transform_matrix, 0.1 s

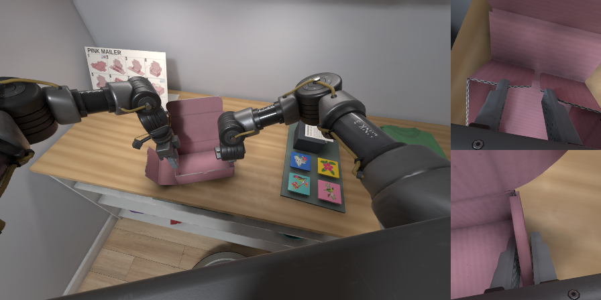R 567 -106 34, 57 -7 -82, 2 -100 10, 14. L 527 115 78, -11 -8 -99, 99 -1 -11, 40. Head -10 53. Camera 116 -14 648, 60 -10 -80, -17 -98 0
right matrix: 0.824 0.019 0.566 0.567 0.070 -0.995 -0.069 -0.106 0.562 0.096 -0.821 0.034; gripper: 0.014
left matrix: 0.000 0.993 -0.114 0.527 0.996 -0.010 -0.085 0.115 -0.085 -0.114 -0.990 0.078; gripper: 0.040
head: -0.174 0.924

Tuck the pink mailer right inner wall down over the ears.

right matrix: 0.818 0.004 0.575 0.571 0.119 -0.979 -0.163 -0.110 0.562 0.202 -0.802 0.012; gripper: 0.026
left matrix: -0.001 0.992 -0.125 0.528 0.997 -0.009 -0.082 0.115 -0.083 -0.125 -0.989 0.067; gripper: 0.042
